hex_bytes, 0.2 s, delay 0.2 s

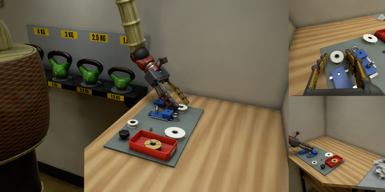R 149 415 908, 59 57 -58, -69 -1 -72, 66. Base. Camera 1303, 1 39 92, 100 -2 0

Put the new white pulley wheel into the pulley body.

800800800800800800CE5800800800
